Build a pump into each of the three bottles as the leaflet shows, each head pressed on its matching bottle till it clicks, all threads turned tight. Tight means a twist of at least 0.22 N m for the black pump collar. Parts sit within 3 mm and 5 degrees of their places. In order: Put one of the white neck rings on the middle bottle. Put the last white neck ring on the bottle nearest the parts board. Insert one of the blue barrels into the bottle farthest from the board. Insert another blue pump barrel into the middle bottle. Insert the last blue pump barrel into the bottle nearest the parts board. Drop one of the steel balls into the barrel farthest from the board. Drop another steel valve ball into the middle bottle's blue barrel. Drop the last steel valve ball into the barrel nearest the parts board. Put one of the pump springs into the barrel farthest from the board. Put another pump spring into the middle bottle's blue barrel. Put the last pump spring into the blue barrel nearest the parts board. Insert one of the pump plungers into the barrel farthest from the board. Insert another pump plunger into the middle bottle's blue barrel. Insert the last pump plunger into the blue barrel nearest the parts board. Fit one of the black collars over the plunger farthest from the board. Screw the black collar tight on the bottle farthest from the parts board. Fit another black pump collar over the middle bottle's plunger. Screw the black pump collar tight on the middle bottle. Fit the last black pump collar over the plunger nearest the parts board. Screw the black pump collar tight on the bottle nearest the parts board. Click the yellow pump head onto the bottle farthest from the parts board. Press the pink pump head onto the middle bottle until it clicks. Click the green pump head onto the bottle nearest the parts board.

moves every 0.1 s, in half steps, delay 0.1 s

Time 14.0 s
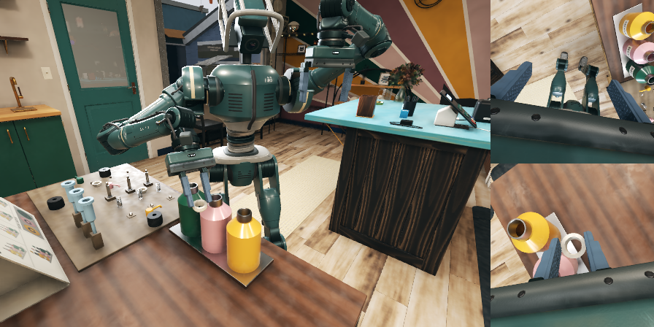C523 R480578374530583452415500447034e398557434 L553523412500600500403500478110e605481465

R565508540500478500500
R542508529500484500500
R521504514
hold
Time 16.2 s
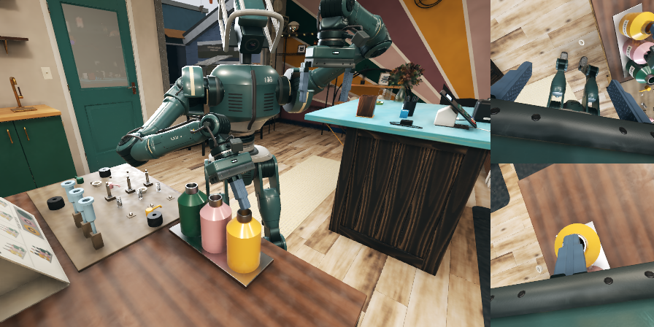C523 R505581374537582457424500435000e418562423 L553523412500600500403500478110e605481465

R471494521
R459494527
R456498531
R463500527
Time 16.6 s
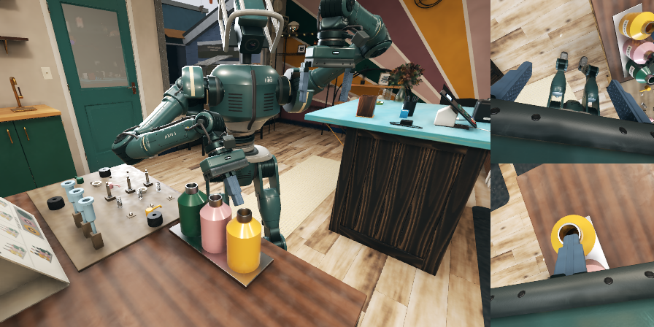C523 R500580378537582457424500435000e412562426 L553523412500600500403500478110e605481465

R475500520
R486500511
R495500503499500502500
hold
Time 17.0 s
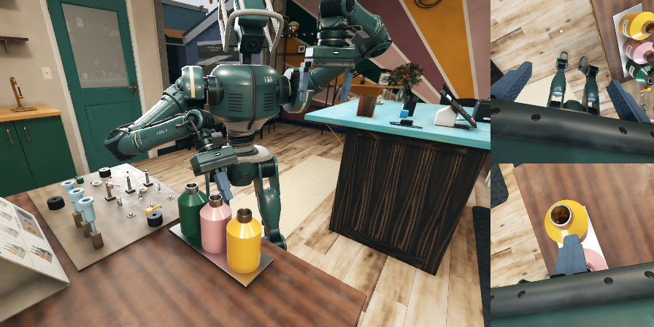C523 R494580382537582457424500435000e405560430 L553523412500600500403500478110e605481465

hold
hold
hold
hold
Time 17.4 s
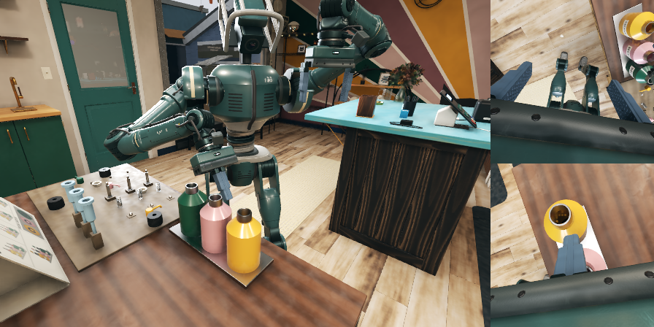C523 R493580382537582457424500435000e406560430 L553523412500600500403500478110e605481465

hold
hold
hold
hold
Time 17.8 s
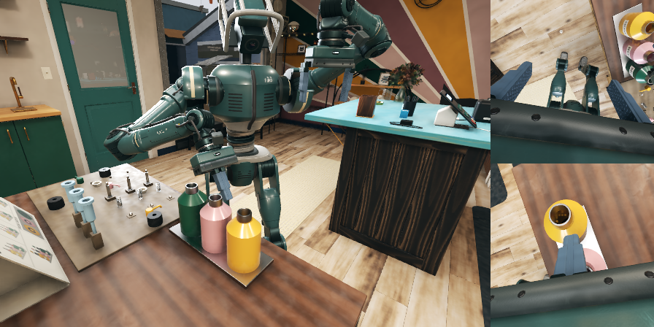C523 R493580382537582457424500435000e406560430 L553523412500600500403500478110e605481465

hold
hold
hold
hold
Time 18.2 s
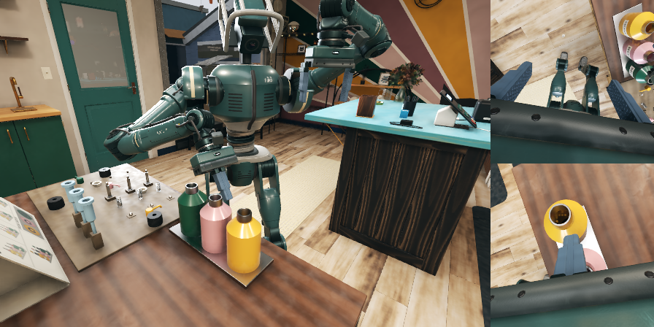C523 R494580382537582457424500435000e406560430 L553523412500600500403500478110e605481465

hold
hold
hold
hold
